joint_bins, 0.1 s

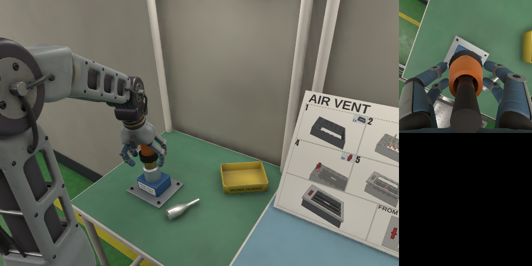R joints -24 -3 125 1 45 84, 693 173 149, 19 10 -98, 49 -87 0, 68, tips 18 -42 146, 18 43 147, -18 41 147, -18 -41 147. Torso joints 216. Camera 241 -374 684, 66 50 -55, 57 -82 -6

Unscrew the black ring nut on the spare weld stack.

122 130 126 117 131 175 137 128 128 128 128 128 128 128 128 128 128 128 128 128
